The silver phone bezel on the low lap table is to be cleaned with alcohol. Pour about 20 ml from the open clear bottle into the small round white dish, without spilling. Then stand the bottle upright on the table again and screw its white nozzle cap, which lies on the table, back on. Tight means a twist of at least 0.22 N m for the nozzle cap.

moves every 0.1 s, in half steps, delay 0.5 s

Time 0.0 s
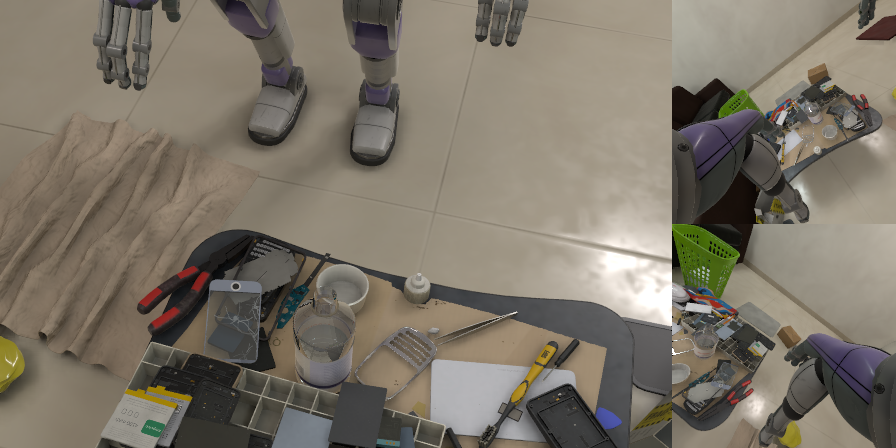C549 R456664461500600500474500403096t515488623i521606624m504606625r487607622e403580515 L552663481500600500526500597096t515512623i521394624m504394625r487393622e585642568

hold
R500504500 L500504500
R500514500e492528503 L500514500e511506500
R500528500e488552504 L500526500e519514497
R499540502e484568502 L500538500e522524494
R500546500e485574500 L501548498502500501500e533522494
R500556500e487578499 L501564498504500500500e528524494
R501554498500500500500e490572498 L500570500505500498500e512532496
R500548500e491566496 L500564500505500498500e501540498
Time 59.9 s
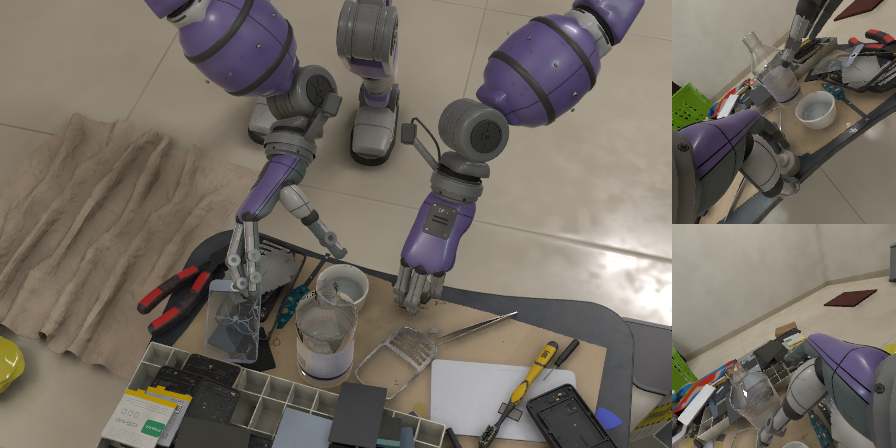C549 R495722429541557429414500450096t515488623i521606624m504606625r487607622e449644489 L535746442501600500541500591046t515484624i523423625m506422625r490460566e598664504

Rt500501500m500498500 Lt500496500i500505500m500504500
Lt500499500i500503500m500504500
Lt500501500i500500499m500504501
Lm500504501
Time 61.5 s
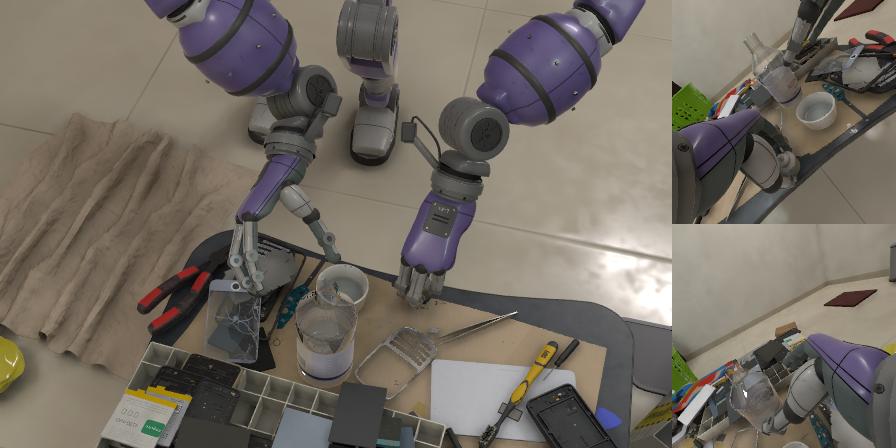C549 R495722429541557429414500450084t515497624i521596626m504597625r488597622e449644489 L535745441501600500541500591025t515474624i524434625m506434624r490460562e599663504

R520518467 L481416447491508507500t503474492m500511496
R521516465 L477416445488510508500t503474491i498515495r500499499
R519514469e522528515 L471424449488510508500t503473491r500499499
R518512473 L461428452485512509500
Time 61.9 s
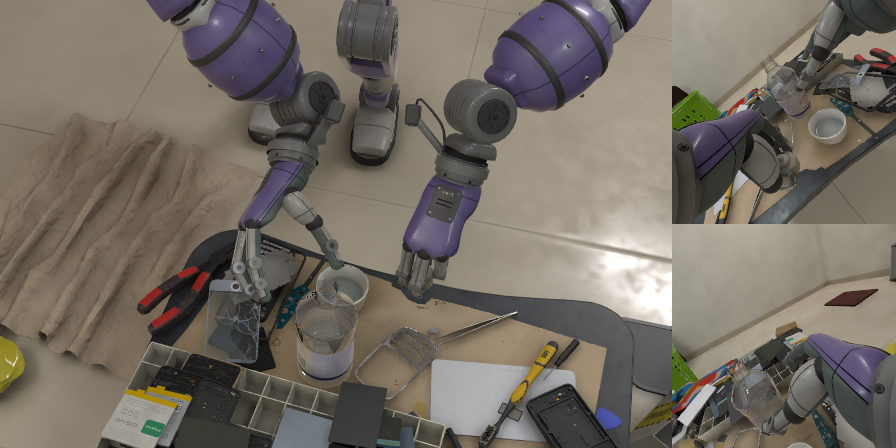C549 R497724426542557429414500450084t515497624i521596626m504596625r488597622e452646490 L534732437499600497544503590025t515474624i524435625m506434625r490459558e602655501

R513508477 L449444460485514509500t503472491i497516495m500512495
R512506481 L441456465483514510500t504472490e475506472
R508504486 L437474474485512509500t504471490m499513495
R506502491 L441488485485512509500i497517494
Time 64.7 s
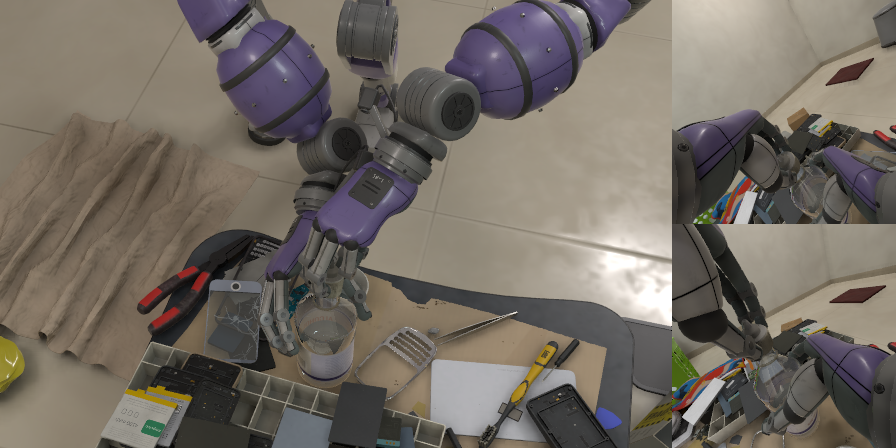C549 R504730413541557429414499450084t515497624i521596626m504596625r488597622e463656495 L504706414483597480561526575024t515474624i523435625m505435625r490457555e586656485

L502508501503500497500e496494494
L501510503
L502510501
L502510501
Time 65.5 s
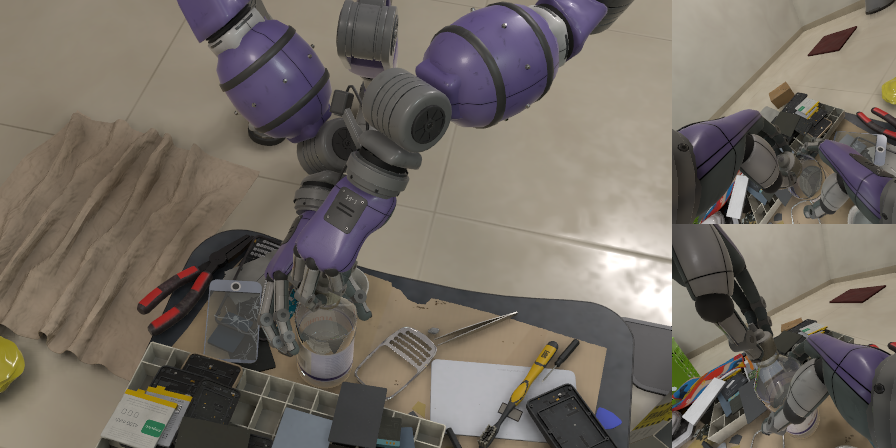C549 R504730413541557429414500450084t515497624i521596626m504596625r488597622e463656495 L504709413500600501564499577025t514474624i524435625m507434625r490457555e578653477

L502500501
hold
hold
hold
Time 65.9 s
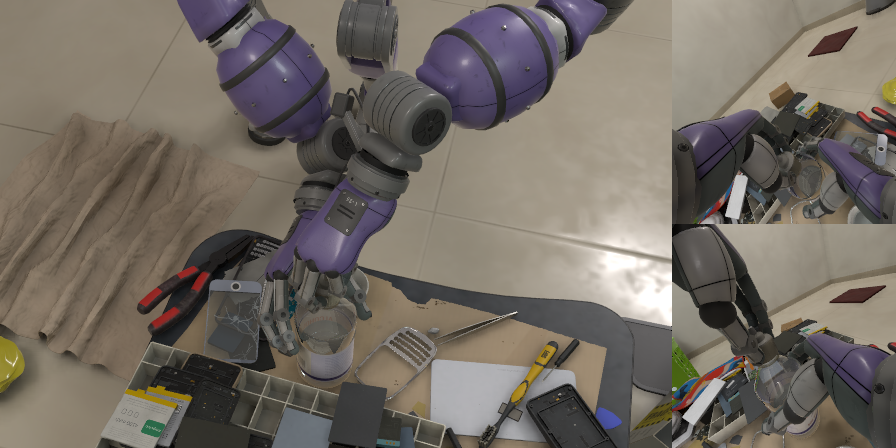C549 R504729413541557429414499450084t515497624i521596626m504596625r488597622e463656495 L504709413500600500564500577024t513474624i524435625m507434625r490457555e578653477

hold
Rt500505500i500496500m500495500r500495500
hold
Rt500505500i500496500m500495500r500495500
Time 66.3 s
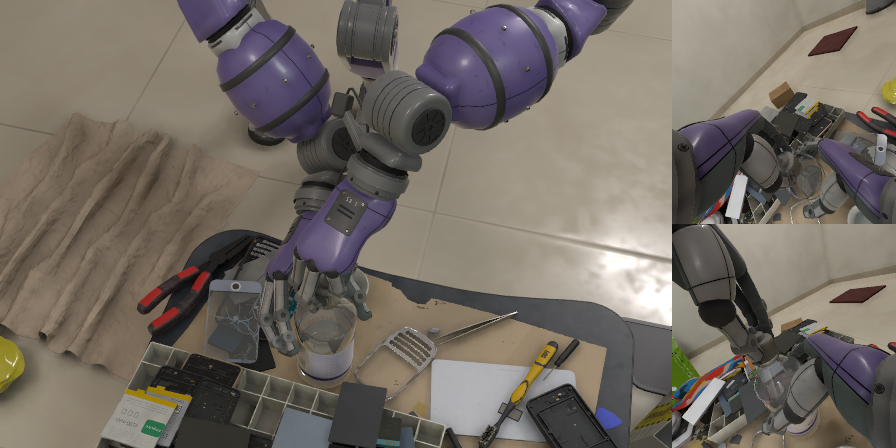C549 R504730413541557429414500450084t515497624i521596626m504596625r488597622e463656495 L504709413500600500564500577025t514474624i524435625m507434625r490457555e578653477

Rt500505500i500496500m500495500r500495500
Rt500505500i500496500m500495500r500495500
Rt500505500i500496500m500495500r500495500
Rt500499500i500496500m500495500r500495500 Lt506471490m499512495
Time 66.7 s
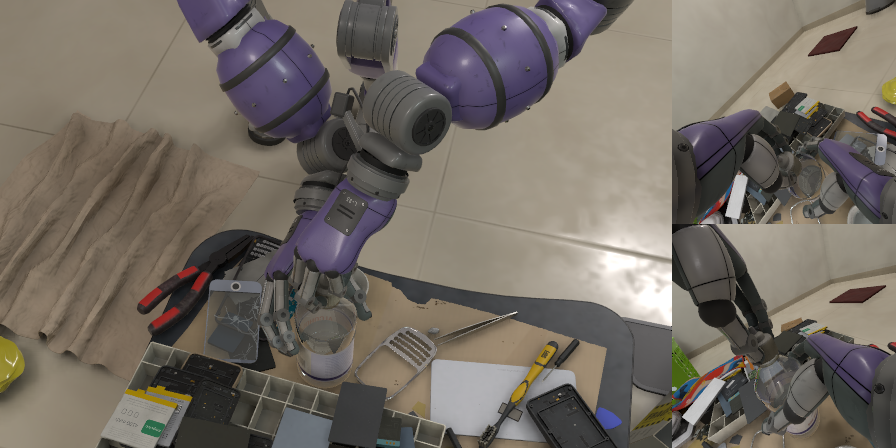C549 R504730413541557429414500450079t515500624i521594626m504594625r488594622e463656495 L504709413500600500564500577025t514474624i524435625m507434625r490457555e578653477

Rt500499500i500496500m499500500r500495500
Ri501500500m500501500r500495500
Rt500513500i500496500m500498500r500499500 L499502502
Rt501526498i500489499m500493499r500498500
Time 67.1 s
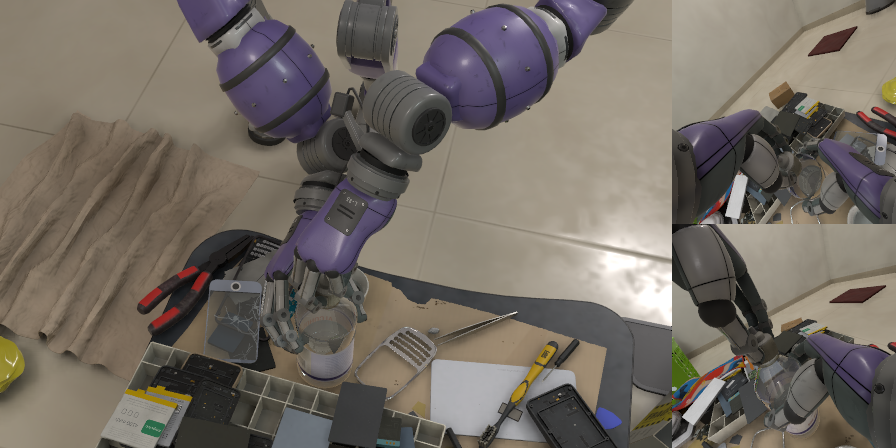C549 R504730413541557429414500450070t515504624i521589626m504589625r488589622e463656495 L504709413500600500564500577025t514474624i524435625m507434625r490457555e578653477

Rt502535495i499482498m500490498r500495500
Rm500490499 L500502500500506500500
Rt502533494i499480498m500488498r500494499 L500504500500522500500
Rr500494499 L501506498500542500500
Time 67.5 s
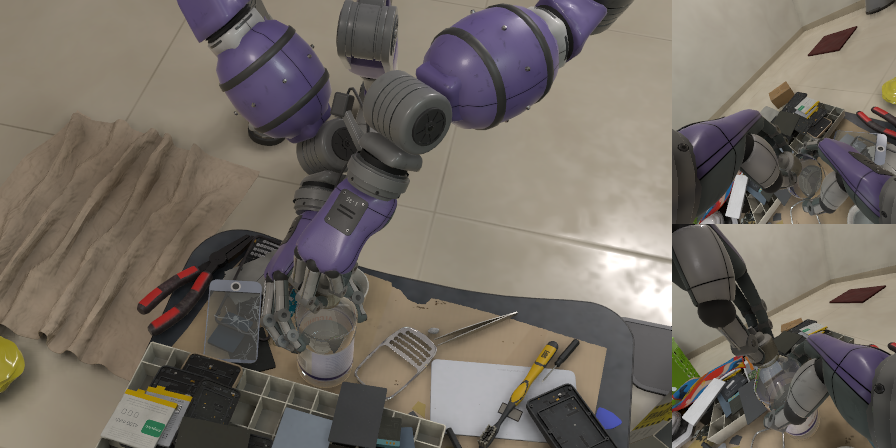C549 R504730413541557429414499450069t515503624i521587625m504588625r488584622e463656495 L504709413500600500564500577025t515474624i524435625m506435625r490457555e578653477

Rr500494499 L500506500500564500500
Rm501489499r500494500 L500506500500576500500
L500506500500580500500t502471490i498518494
L500506500500582500500
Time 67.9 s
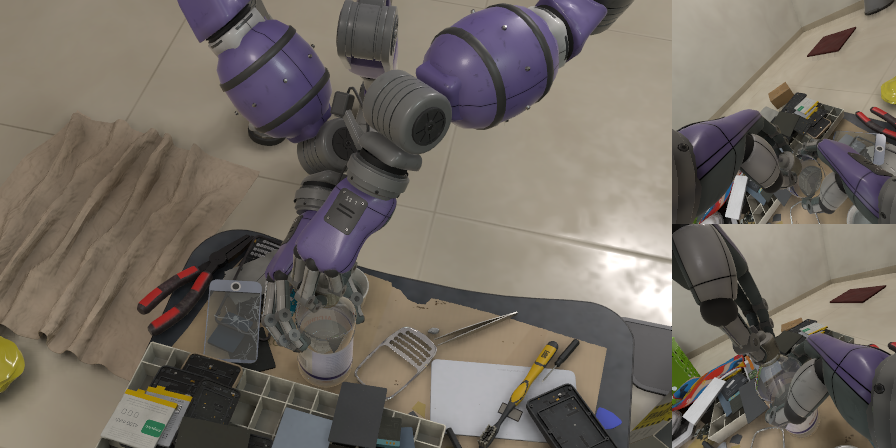C549 R504730413541557429414499450061t515509624i521585625m504586625r487584622e463656495 L504709413500600500567500575025t516474624i524435625m506435625r490457555e578653477

L500506500500586500500
L499506502500582500500
L500506500500582500500t501471490
L500506500500568500500
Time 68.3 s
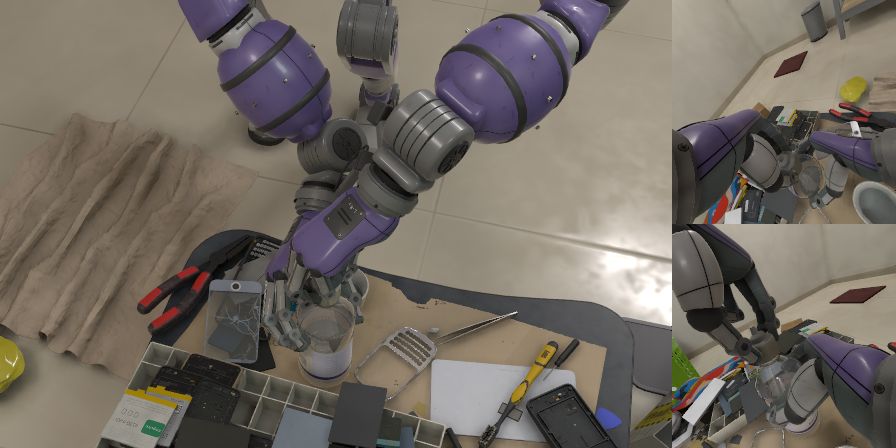C549 R504730413541557429414499450060t515509624i521584625m504585625r487583622e463656495 L504709413500600500593500537024t517474624i523435625m506435625r490457555e574652474

L499506502500538500500
hold
hold
L500500500500500500500
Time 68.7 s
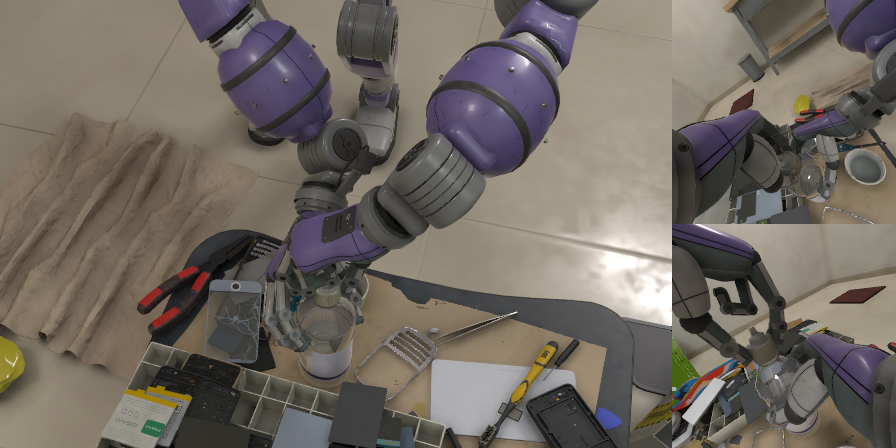C549 R504730413541557429414499450060t515509624i521583625m504584625r487582622e463656495 L504709413500600500598500478024t517474624i524435625m506435625r490457555e556650468

hold
hold
hold
Lt502472491i497517494m500510496
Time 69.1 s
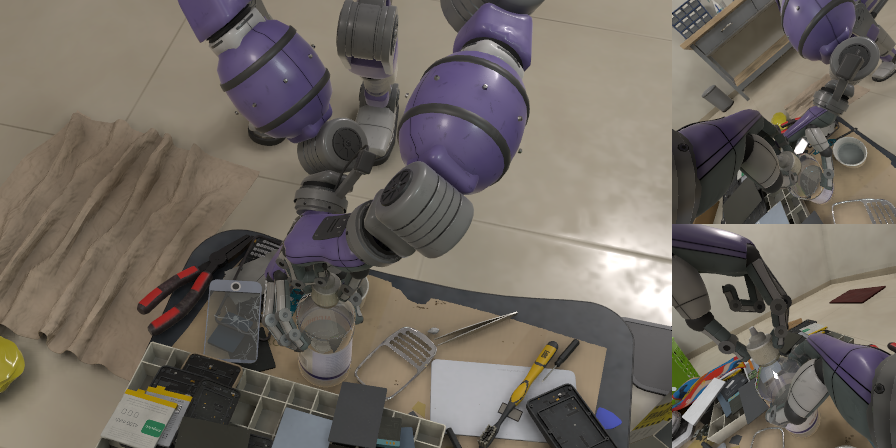C549 R504730413541557429414499450060t515509624i521584625m504584625r487583622e463656495 L504709413500600500590500456024t516474624i525435625m506435625r490457555e548648466

Rt501532494i500482498r501494499 Lt501486496i498508497m500505498
Lt500501500i500500501m499500500
Li500499500m500499500
Lt500501500i500499500m500499500
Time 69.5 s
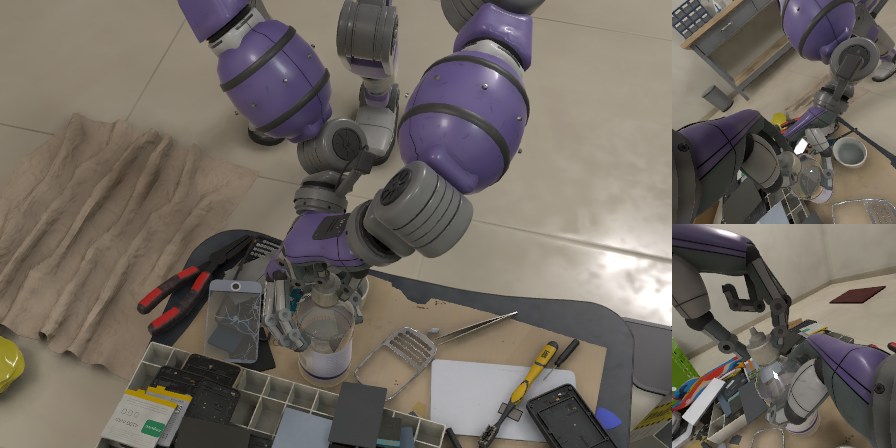C549 R504730413541557429414499450060t515509624i521584625m504584625r487583622e463656495 L504709413500600500590500456024t516474624i525435625m506435625r490457555e548648466

Lt500501500i500498500m500498500
Lt500503500i500497500m500497500
Lt500507500i500491500m500491500r500502504
Lt500505500i500493500m500493500r500503506
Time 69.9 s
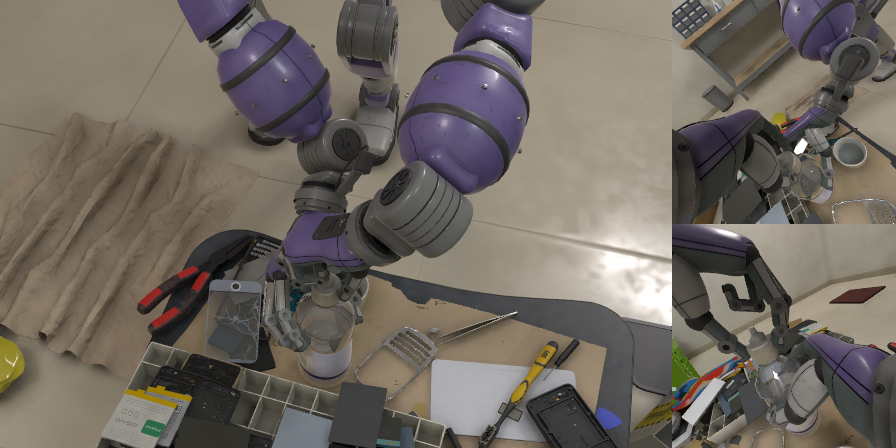C549 R504730413541557429414499450060t515509624i521584625m504584625r488582622e463656495 L504709413500600500590500456027t516476624i524434626m506434625r490457555e548648466

Li499495500r500503507
Lr500501506
L500500500500492500500r500500504
L501498498498476499500t499499500r500499503
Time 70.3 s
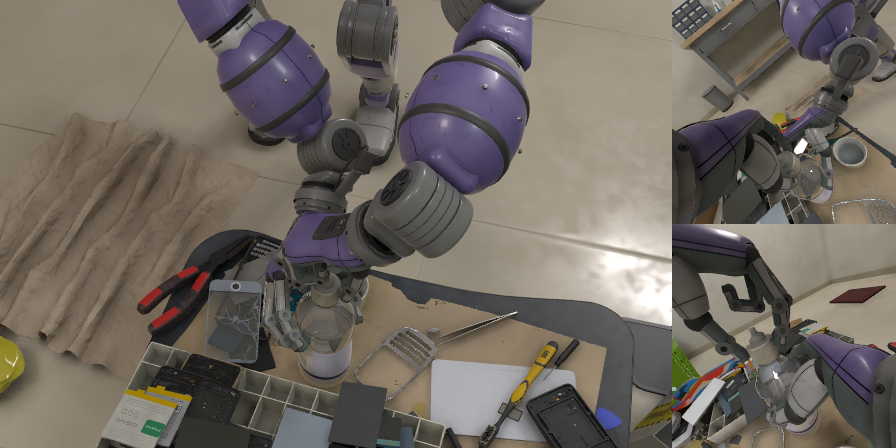C549 R504730413541557429414499450060t515509624i521584625m504584625r488582622e463656495 L504709413500600500590500456032t516478624i525431626m506431625r490457555e548648466

L503498499499446497500
L502500501500418500500r500500501
L502500501499404502500
L499498502499406502500e584504537
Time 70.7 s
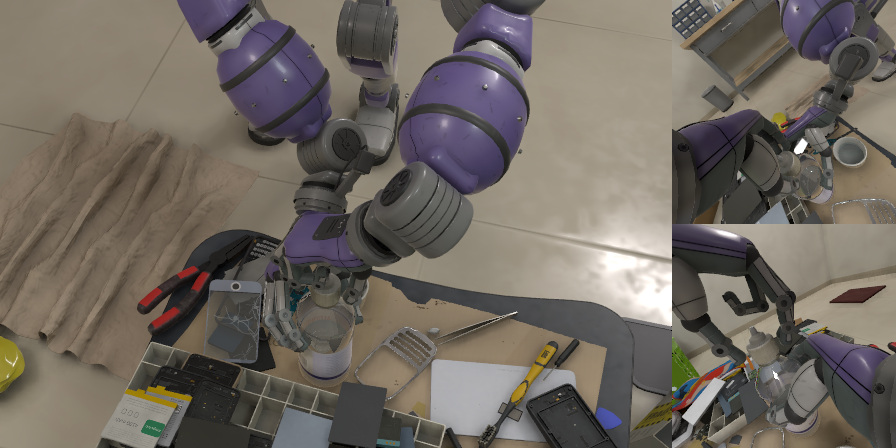C549 R504730413541557429414499450060t515509624i521584625m504584625r488582622e463656495 L504709413500600500590500456043t516482624i524425626m506425625r490460564e549648466

L497498503499410502500
L497500503499410502500e537524532
L497502501499406502500e510558539
L500500500499402502500
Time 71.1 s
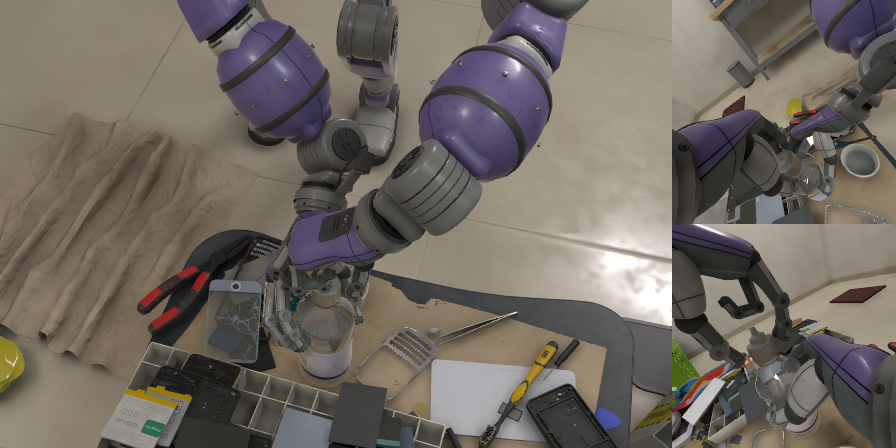C549 R504730413541557429414499450060t515509624i521584625m504584625r488582622e463656495 L504709413502600500600498491042t515482624i524425626m506425625r490460566e563652470

L501500498499400502500
L499500497498396499500
L499500497498394499500
L498500499500390500500
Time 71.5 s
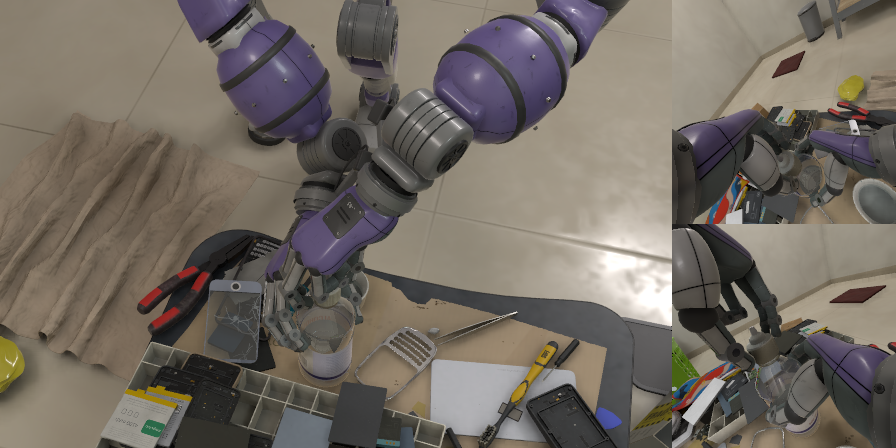C549 R504730413541557429414499450060t515509624i521584625m504584625r488582622e463656495 L504709414501600500579499561042t515482624i524425626m506425625r490460566e577658479

L500502500501390498500e405522483
L500502500501390498500
L500500500501394498500e395498481
L498500504501426498500
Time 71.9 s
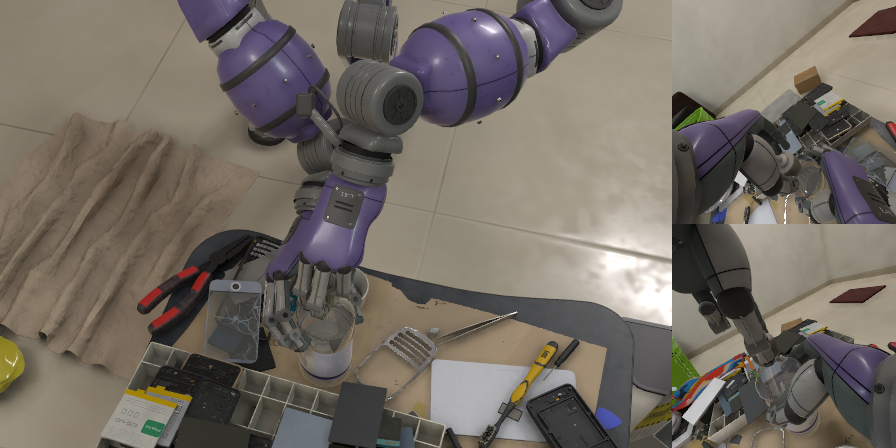C549 R504730413541557429414499450060t515509624i521584625m504584625r488582622e463656495 L504709413500600500528500596042t515482624i524425626m506425625r490460566e572664481

L498500504502470496500
hold
hold
Lt500498500i500502500m500501500
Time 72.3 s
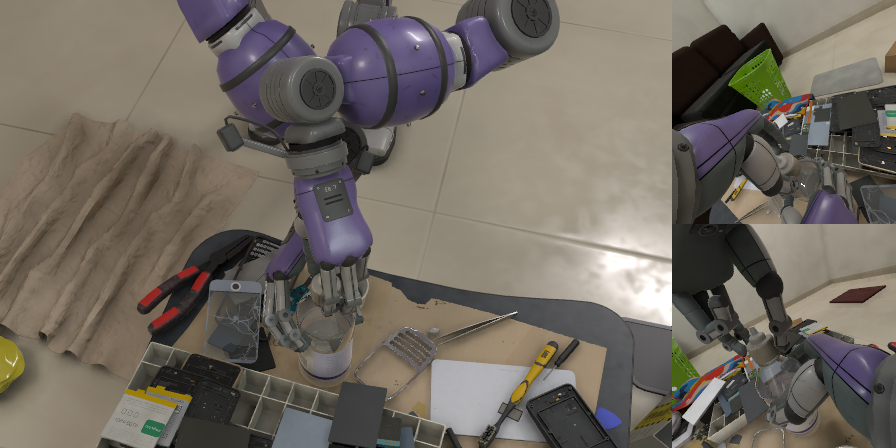C549 R504730413541557429414499450060t515509624i521584625m504584625r488582622e463656495 L504709413499600499443501582042t515482624i524425626m506425625r490460566e548670478

Lt500495500i500505500m500505500
Li500505500
Lt500495500i500505500m500505500
Lt500496500i500505500m500505500
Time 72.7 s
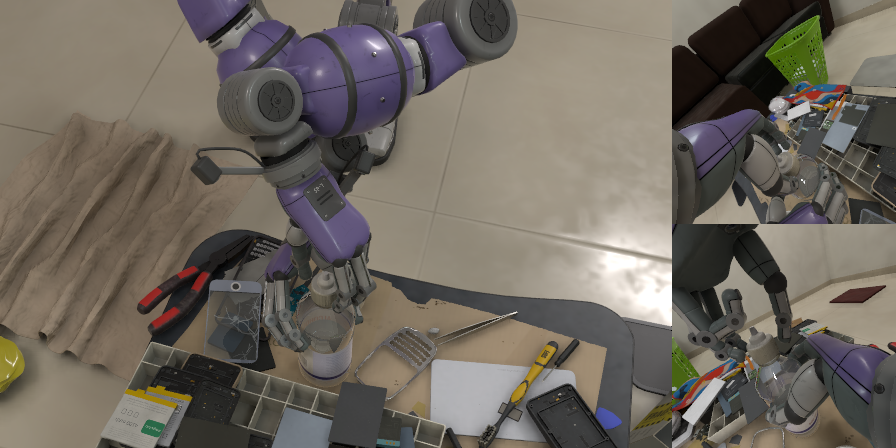C549 R504730413541557429414499450060t515509624i521584625m504584625r488582622e463656495 L504709413501600499426501567042t515482624i524425626m506425625r490460566e544669477

Lt500496500i500505500m500505500
Lt500501500i500506500m501500500
Lt501496499i500502499m500502499
Lt502483496i499507498m500507497r500500498
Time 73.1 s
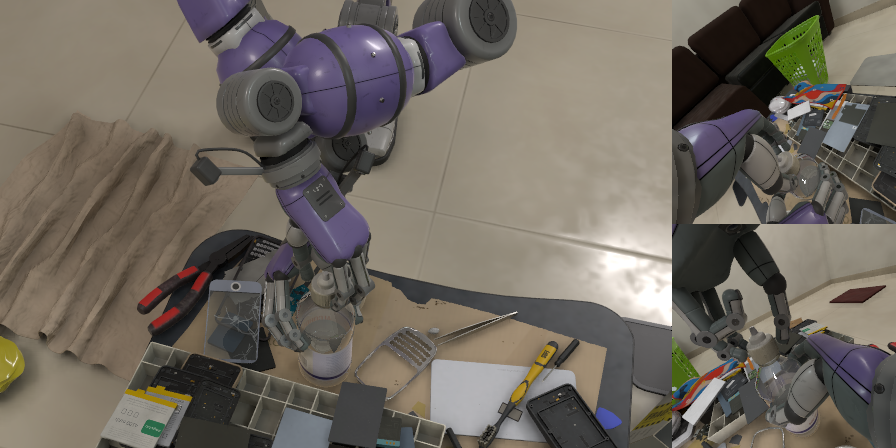C549 R504730413541557429414499450060t515509624i521584625m504584625r488582622e463656495 L504709413501600499426501567033t515477624i524429626m506429625r490460566e544669477

Lt502476493i499509497m499511496r500500497
L500500500500502500500i498510497
L500500500500532500500t502478493i498512497m500512496r500500497
L503500499500570500500r500500497
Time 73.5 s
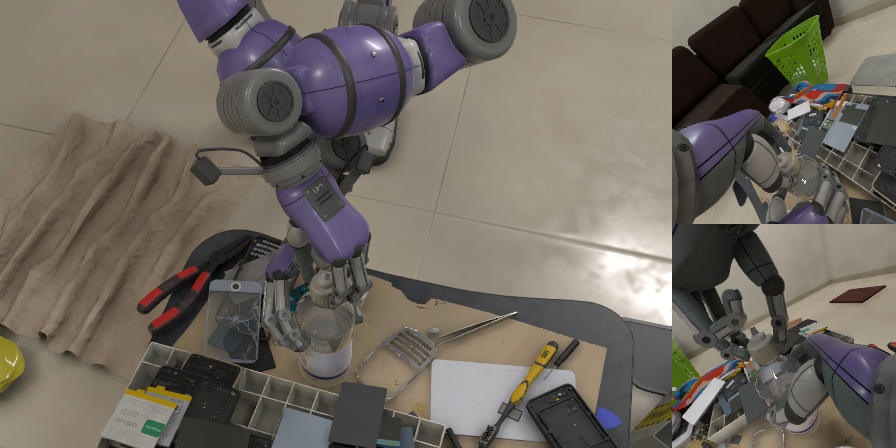C549 R504730413541557429414499450060t515509624i521584625m504584625r488582622e463656495 L504709413501600499426501567029t515476625i524434626m506432626r490460566e544669477

L502500501499592502500t502476492i499513496e596496513
L502500501501598503500t502473490i498514495m500513495r500500497
L502500501502598501500t502470489i498516495m499515494
L500500500500596500500r500499497e577474512
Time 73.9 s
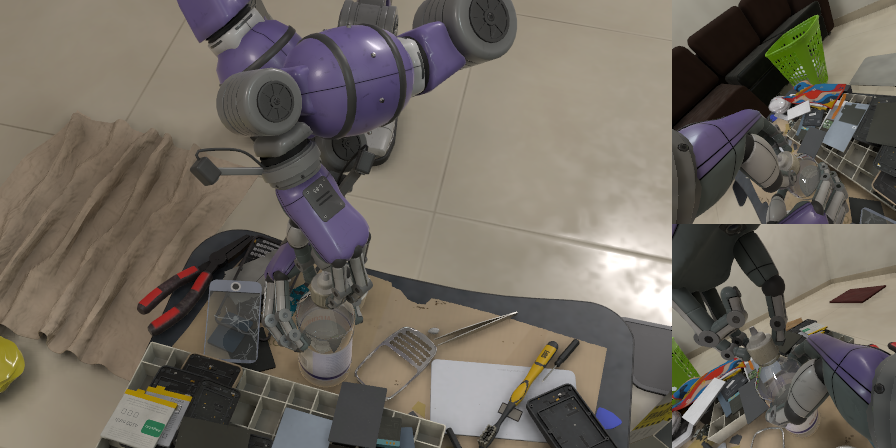C549 R504730413541557429414500450060t515509624i521584625m504585625r488582622e463656495 L503709413501600500428501569025t515473624i524433625m505432625r490460563e546669477

L500500500499600502500
L502500501501600503500r500499498
L503500499501596503500
L501500498501594503500e515462484
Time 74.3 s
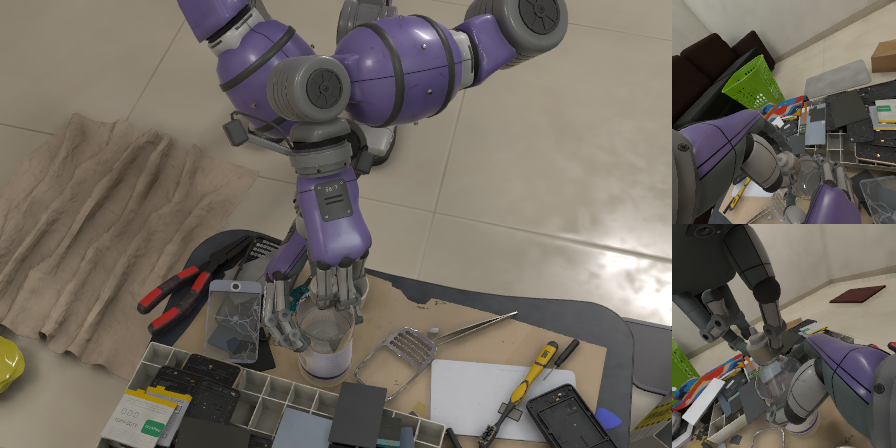C549 R504730413541557429414500450060t516509624i521584625m504584625r488582621e463656495 L504709413500600500486500599025t516473624i524434625m506433625r490460560e565667480

L502500496501592503500t501470489r500499499
L502500496501590503500
L501500498499590502500
L501500498500596500500
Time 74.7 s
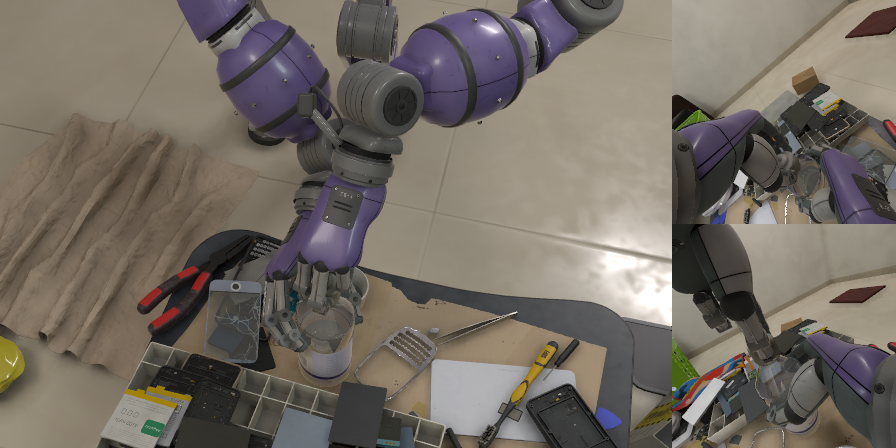C549 R504730413541557429414500450060t516509624i521584625m504584625r488582621e463656495 L504709414500600500555500584024t516473624i524434625m505433625r490459557e576660480

L498500499500592500500
L498500499500584500500
L498500499500574500500
L500500500500550500500
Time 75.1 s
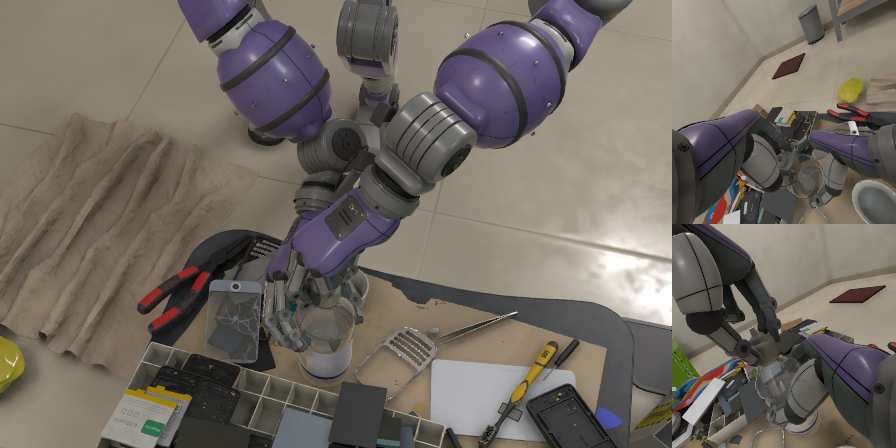C549 R504730413541557429414499450060t516509624i521584625m504584625r488582621e463656495 L504709413499600501595500532024t516473624i524434625m505433625r490458556e571656475

L499500502501522498500
L500500500
Rt499532494i501482498m500490498r500494500
L500500500500500500500
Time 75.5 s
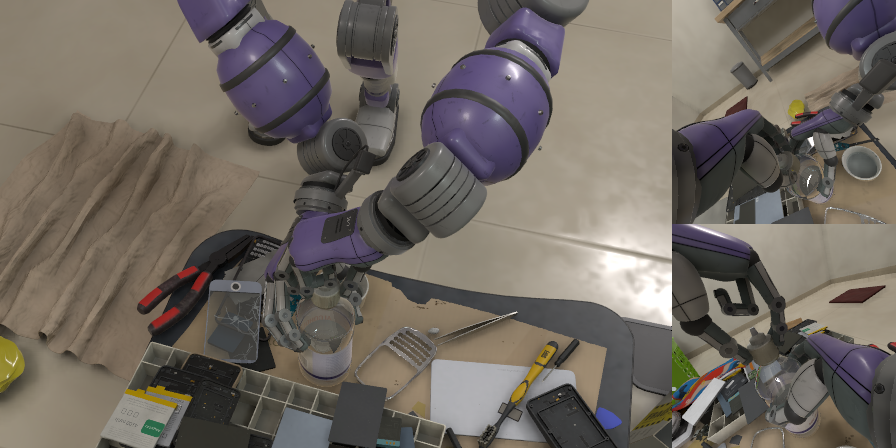C549 R504730413541557429414500450060t516509624i521584625m504584625r488582621e463656495 L504709413499600501595501470024t516473624i524434625m505433625r490458556e552651467

Lt500473490i498514495m500513495r500499500
Lt500487497i499506498m500506498
Lt500501500i500499500m500499500r500501500
Lr500501500
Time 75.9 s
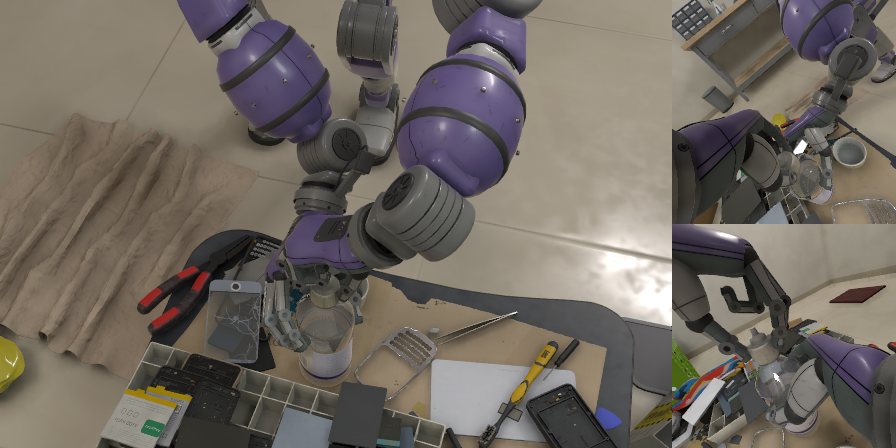C549 R504730413541557429414500450060t516509624i521584625m504585625r488582621e463656495 L504709413500600501589501455024t516473624i524434625m505433625r490458556e546648466

Lt500501500i500498500m500498500
Lt500501500i500498500m500498500
Lt499503500i500496500m500496500
Lt499508500i500493500m500493500r500501504
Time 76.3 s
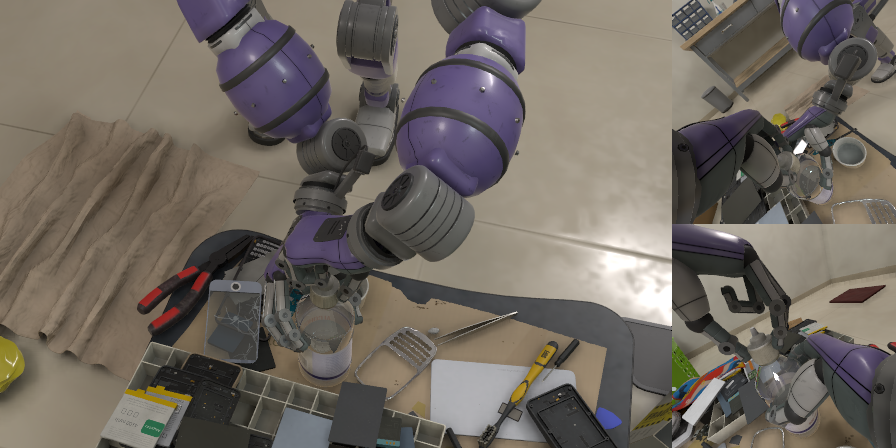C549 R504730413541557429414500450060t516509624i522584625m504585625r488583622e463656495 L504709413499600501589501455025t516473624i524434625m505433625r490457556e546648466

Lt499506500i499494500m501495500r500501505
Lr500501505
Lr500501506
L500500500500488500500r500501505
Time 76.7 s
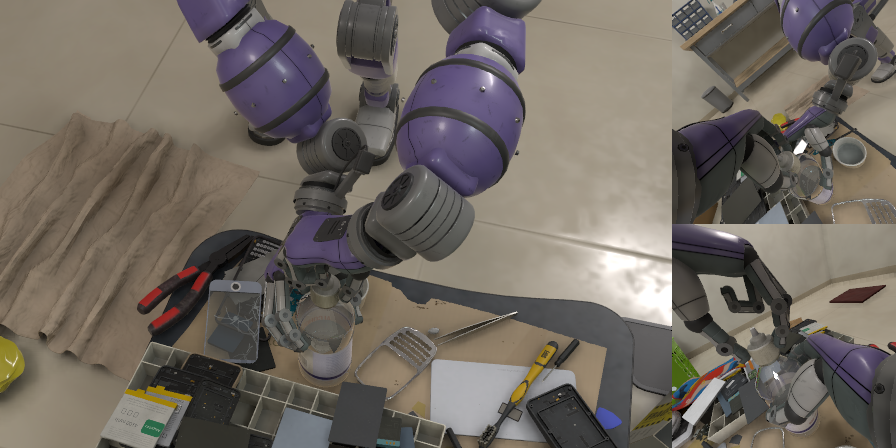C549 R504730413541557429414500450060t515509624i522584625m504585625r488583622e463656495 L504709413499600501589501455030t516476624i525431625m505431625r490458556e546648466

L500500500500472500500t500499500
L503502499500448500500r500500502e585524524
L503502499500424500500
L501500503500410500500
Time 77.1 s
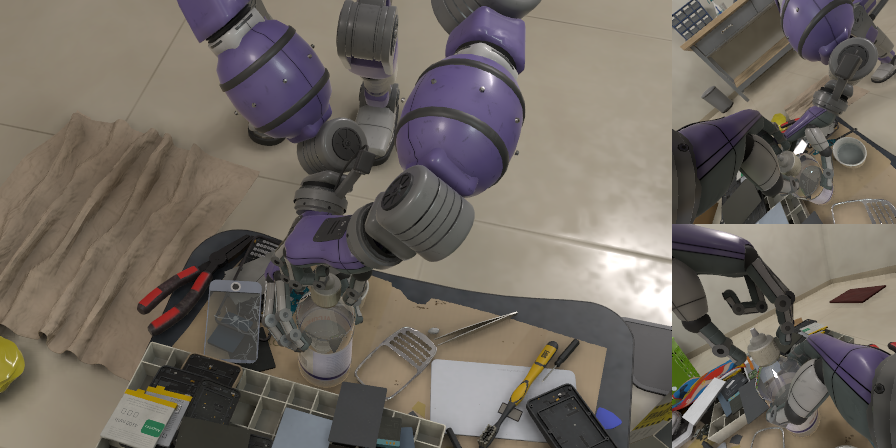C549 R504730413541557429414500450060t515509624i522584625m504585625r488583622e463656495 L504709413499600501589501455042t515482625i524425626m506425625r490459560e546648466

L499498502499406502500
Rt501532494i499482498r500494499 L499498502499408502500
L498500504499410502500e543518533
L497500503499408502500
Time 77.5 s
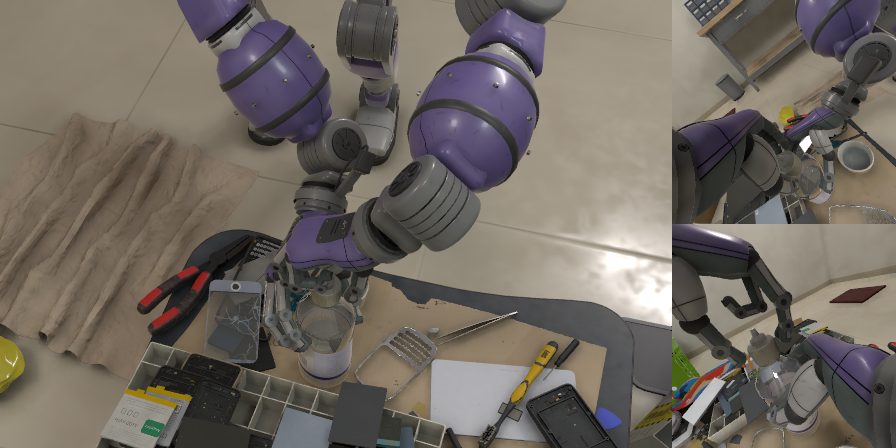C549 R504730413541557429414500450060t515509624i522584625m504585625r488583622e463656495 L504710413500600501598500481042t515482624i524425626m506425625r490460566e562653470

L497500501499408502500
L498500499499408502500
L498500499499406502500
L499500497500406500500
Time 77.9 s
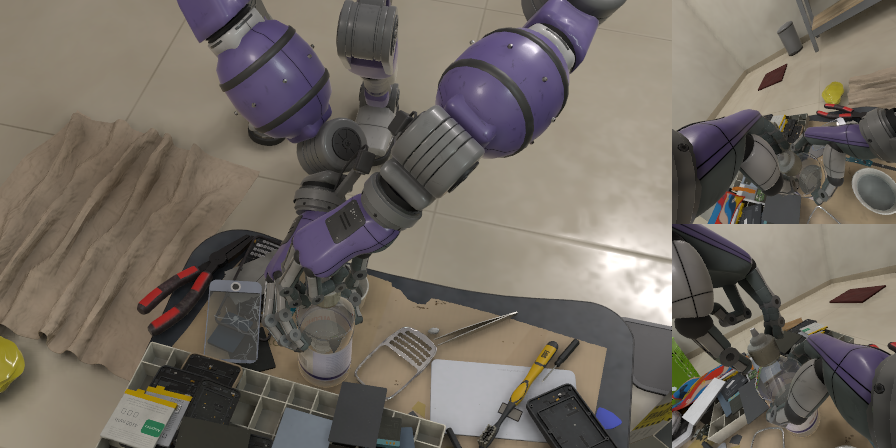C549 R504730413541557429414500450060t515509624i522584625m504585625r488583622e463656495 L504710413500600500589500546042t515481624i524425626m506425625r490460566e576656478

L498500499500404500500
L501500498501404498500
L500502500501404498500e414516482
L500502500501406498500
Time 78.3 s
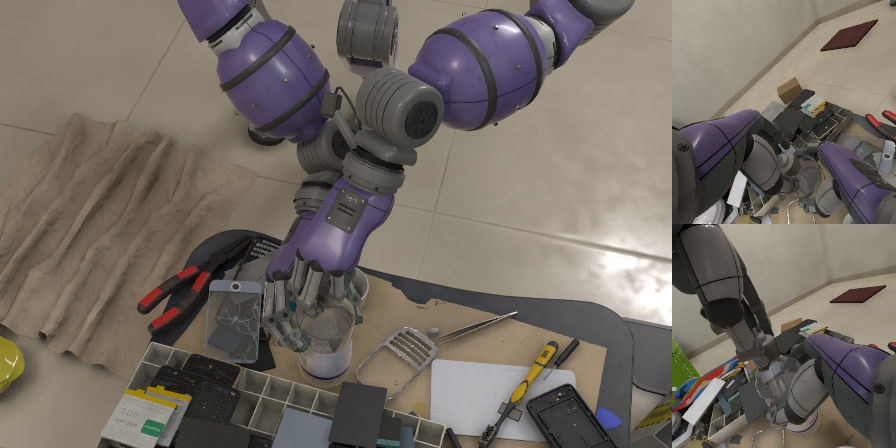C549 R504730413541557429414499450060t515509624i522584625m504585625r488583622e463656495 L504710414499600500548501588042t515481624i524425626m506425625r490460566e576661481

L500500500501406498500e405496479
Rt502532494 L499500502501428498500
L499500502501466498500
hold
